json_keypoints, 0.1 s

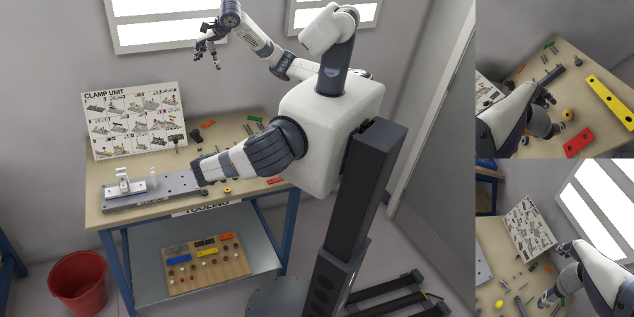R 592 -74 462, 0 0 -100, 100 0 0, 96, tips 15 -12 123, 21 106 124, 4 106 125, -13 107 122, -28 104 102. L 334 -186 60, -1 0 -100, -86 52 1, 26, tips 15 -18 124, 15 -75 125, 6 -44 74, -10 -40 66, -21 -39 60. Base. Camera -319 777 1015, 51 -58 -63, -74 -67 2
{"right": {"points": [591.7, -74.2, 581.7, 533.7, -74.2, 461.7, 649.7, -74.2, 461.7], "thumb": [14.9, -12.0, 123.1], "index": [21.1, 105.6, 124.2], "middle": [3.9, 106.3, 125.3], "ring": [-12.5, 106.7, 121.6], "little": [-28.1, 104.4, 102.2]}, "left": {"points": [335.0, -186.0, 180.0, 314.1, -173.8, 60.2, 353.9, -197.7, 59.8], "thumb": [15.2, -18.0, 124.5], "index": [15.0, -75.2, 125.3], "middle": [6.2, -43.5, 73.8], "ring": [-10.1, -40.2, 66.3], "little": [-21.3, -39.0, 59.7]}, "base": [0.0, 0.0, 0.000]}

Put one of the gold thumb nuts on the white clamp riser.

{"right": {"points": [591.9, -73.4, 581.7, 533.9, -73.3, 461.7, 649.9, -73.4, 461.7]}, "left": {"points": [333.1, -187.7, 161.3, 312.4, -176.1, 41.4, 352.9, -199.6, 41.3], "thumb": [15.3, -17.7, 124.5], "index": [14.9, -75.4, 125.3], "middle": [5.4, -43.6, 74.2], "ring": [-10.1, -40.1, 66.5], "little": [-21.5, -38.6, 59.2]}}
